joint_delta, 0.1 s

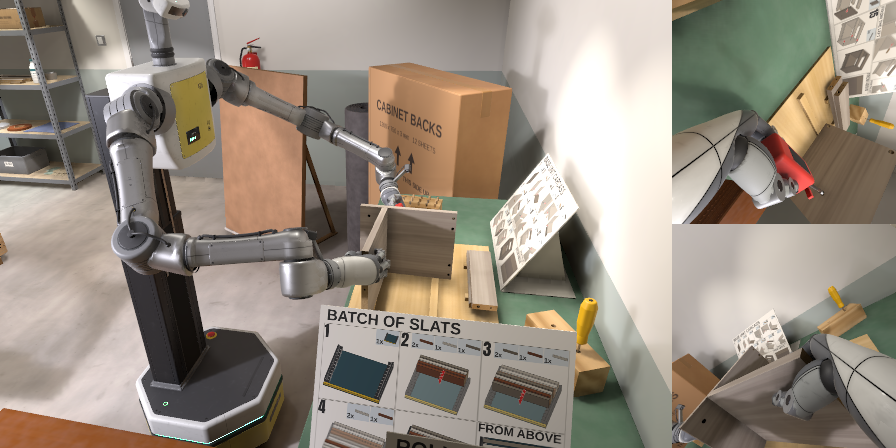R joints 25 52 -17 81 119 -43 12, 704 -326 924, 4 95 -31, 100 -5 0, 9, tips 17 39 134, 26 64 135, 6 65 136, -10 65 131. L joints 48 38 -54 63 132 -44 69, 726 92 832, -1 -99 16, -42 15 89, 35, tips 14 -25 134, 22 -76 136, 6 -76 135, -12 -69 131. Torso joints 858. Base. Camera 846 -1299 1509, -20 87 -45, 98 21 -3

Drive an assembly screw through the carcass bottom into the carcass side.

R500500500499500499501491t505548470i495472486m500483493r499491497 L510518476532488522530485t497449476i499533487m500520492r501500500 B500500500
